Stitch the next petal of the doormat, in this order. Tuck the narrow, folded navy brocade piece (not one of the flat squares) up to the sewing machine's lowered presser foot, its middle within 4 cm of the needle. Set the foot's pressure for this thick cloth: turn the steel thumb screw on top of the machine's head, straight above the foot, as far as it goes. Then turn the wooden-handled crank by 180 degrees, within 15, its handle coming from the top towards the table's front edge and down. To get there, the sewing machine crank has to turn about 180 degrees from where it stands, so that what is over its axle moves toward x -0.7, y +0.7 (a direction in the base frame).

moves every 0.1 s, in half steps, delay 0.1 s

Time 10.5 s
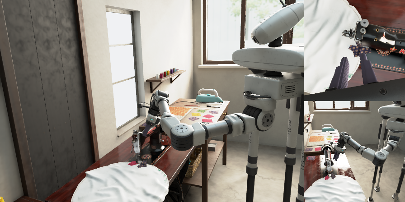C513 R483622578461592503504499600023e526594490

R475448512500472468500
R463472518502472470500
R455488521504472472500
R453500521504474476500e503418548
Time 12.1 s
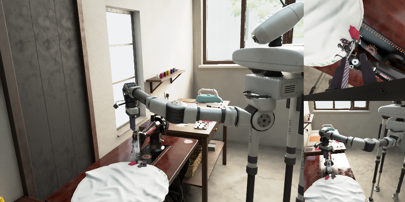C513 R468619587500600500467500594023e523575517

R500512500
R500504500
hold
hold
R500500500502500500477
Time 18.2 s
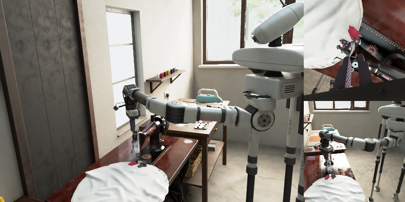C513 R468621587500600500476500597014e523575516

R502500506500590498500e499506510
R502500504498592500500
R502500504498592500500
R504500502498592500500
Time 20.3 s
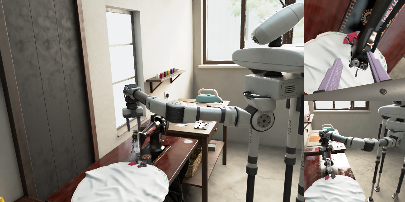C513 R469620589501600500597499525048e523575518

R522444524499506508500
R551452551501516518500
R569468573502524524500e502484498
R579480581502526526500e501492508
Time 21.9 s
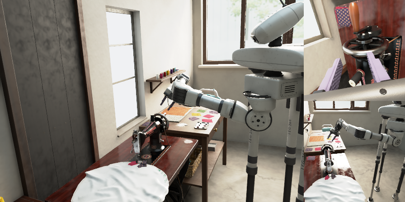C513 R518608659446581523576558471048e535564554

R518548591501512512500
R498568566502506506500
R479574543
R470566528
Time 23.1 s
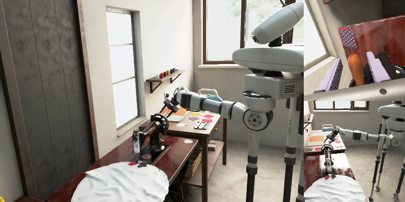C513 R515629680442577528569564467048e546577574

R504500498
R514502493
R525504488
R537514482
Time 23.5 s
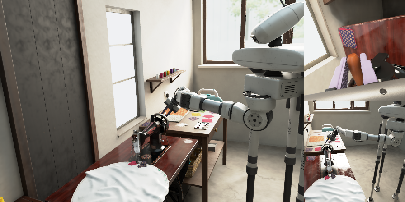C513 R516629680442576528569565467023e545577573

R541522481
R543532479
R543542481498500500500
R539552483
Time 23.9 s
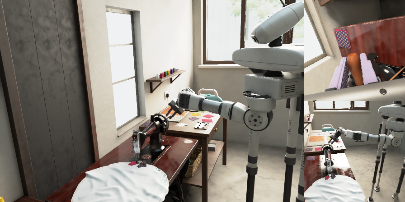C513 R525632676441576529569565468023e543577571

R533558486e496534498
R523564489500500498500e496538498
R514566493
R502568500
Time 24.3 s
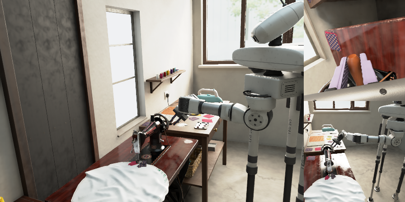C513 R530643673440575528568566467023e543582570

R492568505500500500507
R479564511
R469558514500502500500
R461548517
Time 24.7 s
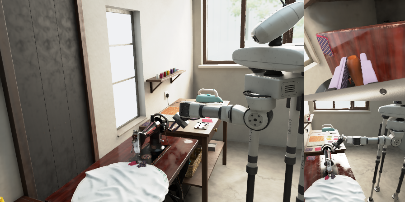C513 R528657674440575529568566468023e544589572

R457538519
R455526521
R455514521
R459502519500500502500
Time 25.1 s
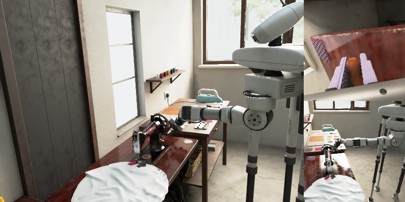C513 R519665678441575529568566467023e547595574

R463494516
R477488511
hold
hold
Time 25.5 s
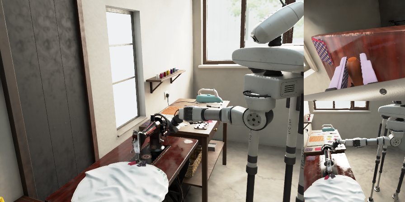C513 R513666681440575528567566467023e550597577

R500490500
R500498500500500500500
hold
hold
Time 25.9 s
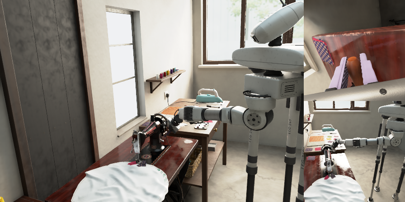C513 R513666681440575528567567467023e550597577

hold
R500500500
hold
hold
hold
R500500500500500500510
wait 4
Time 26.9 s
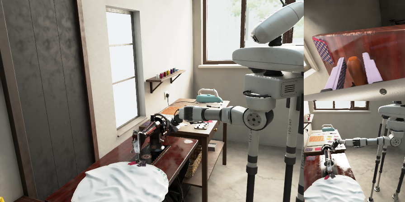C513 R513666681440575528567567467033e550597577

R510488497
R525466490502500500500
R535446486
R543436485
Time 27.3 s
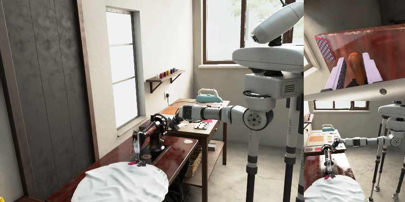C513 R517661680440574529567567468033e548595576

R545432493
R540430501
R534432506
R530440508
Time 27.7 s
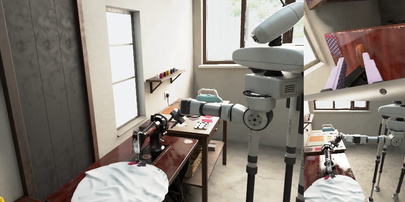C513 R525647679440574529567567468033e546586574

R524452506
R518462505
R512474503
hold
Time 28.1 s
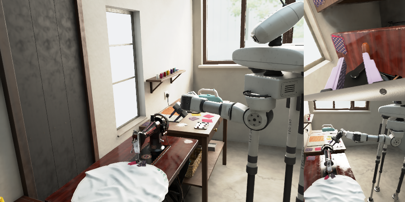C513 R530637680440574529567567468033e547581575

hold
hold
hold
hold
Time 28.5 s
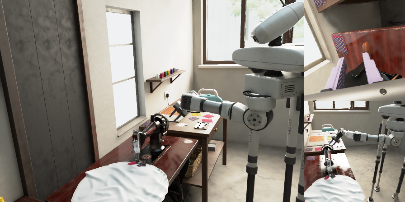C513 R531636680440574529567567468033e547580575

hold
hold
hold
hold
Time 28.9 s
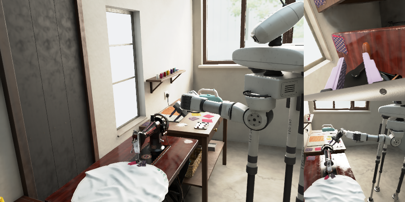C513 R530636680440574529567567468033e547580575

done
